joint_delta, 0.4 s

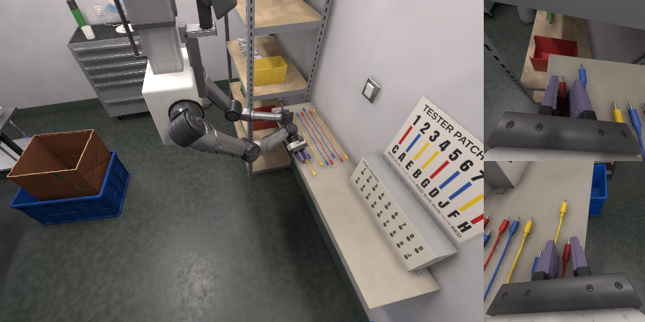R joints 36 -14 -31 45 -52 -98 -76, 593 -104 28, 29 -83 -48, -95 -32 0, 22. L joints 30 1 -16 58 -53 -99 -82, 573 313 22, 3 89 -46, 100 -3 0, 21. Torso joints 453. Base. Camera 148 -858 1004, 8 63 -77, 99 -16 -3

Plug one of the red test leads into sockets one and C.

R501498500482501510513500 L499500501498503504504499 B500500500
